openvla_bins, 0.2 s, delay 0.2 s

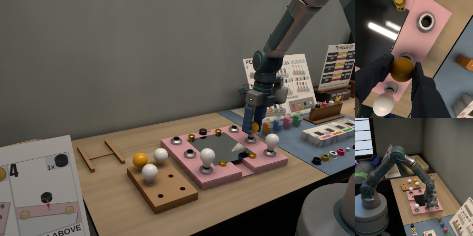R 288 37 1052, -5 92 40, 78 -22 58, 42. Base. Camera 514, 4 -92 -39

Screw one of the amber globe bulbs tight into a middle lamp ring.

128 127 128 128 128 128 152 128 128 128
